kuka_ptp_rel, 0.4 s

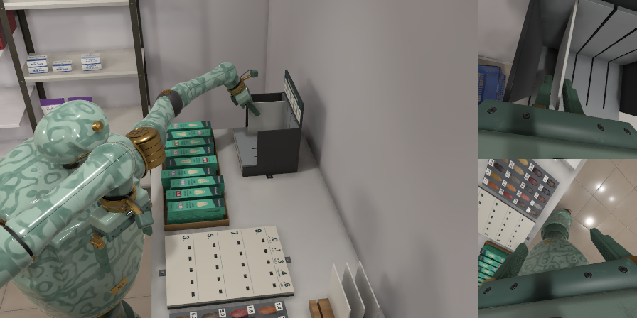R joints 139 30 -85 106 -94 129 -144, 333 -99 407, 0 0 -100, 0 -100 0, 110. L joints 111 123 -92 45 121 -75 -21, 45 885 135, 43 38 -82, 66 -75 0, 20. Torso joints 332. Base. Camera 891 -559 1140, -43 68 -60, 84 54 1

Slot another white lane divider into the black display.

R: PTP_REL {A1 0.00, A2 0.05, A3 0.02, A4 0.05, A5 0.01, A6 0.00, A7 0.02}
L: PTP_REL {A1 -4.42, A2 3.85, A3 4.44, A4 5.94, A5 1.06, A6 -2.37, A7 3.56}
